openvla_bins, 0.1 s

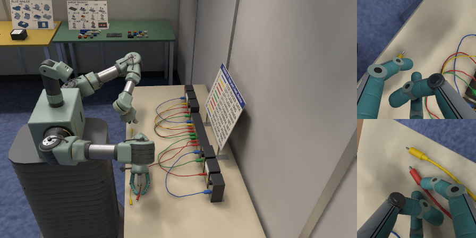R -183 347 1364, 1 99 -10, -8 10 99, 23, tips 0 28 103, 14 8 147, -13 8 147. L -275 3 1692, 5 31 95, 13 -95 30, 24, tips 0 -29 102, 14 -7 146, -13 -8 147. Base. Camera 1127, 4 -80 -60

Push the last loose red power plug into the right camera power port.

128 128 128 128 128 128 42 128 128 128 128 128 128 128 128 128 128 128 128 128 128 128 43 128 128 128 128 128 128 128 128 128 128 128 128
